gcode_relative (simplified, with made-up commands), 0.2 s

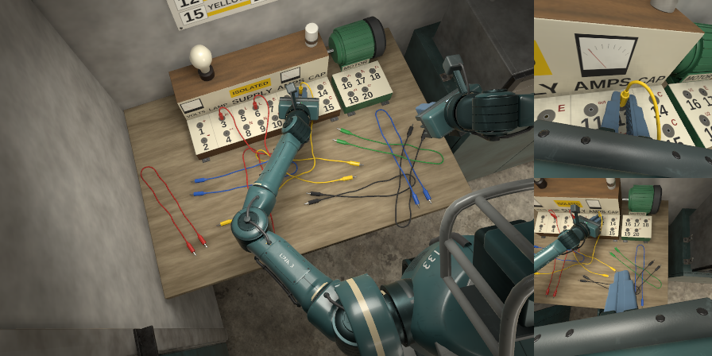R 399 -41 1260, 53 8 -84, 26 -96 8, 0. L 709 115 929, 79 -33 -51, -38 -93 1, 11. Base. Camera 80 329 2051, 34 -3 -94, -30 -95 -8

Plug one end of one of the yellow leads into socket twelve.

T1 G91 G1 X0.0 Y0.0 Z0.0 A0.0 B0.0 C0.0 S0.2
T2 G91 G1 X-0.5 Y2.1 Z-10.4 A0.5 B1.2 C0.2 S5.7
